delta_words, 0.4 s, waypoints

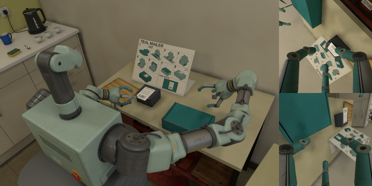R 274 761 869, -51 70 49, 0 -57 82, 90, tips 0 -53 147, 46 27 146, -46 27 146. L -131 800 955, 80 48 37, -43 88 -20, 59, tips 0 38 147, 32 -19 147, -33 -19 147. Base. Camera 951, -7 63 77, 99 11 0

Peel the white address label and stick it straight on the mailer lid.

R left 8 up 5 near 2 tipright 1 close 1i500500500m500500500 L left 8 up 2 near 2 tipaway 0t500500500i500500500m500500500 B499501500
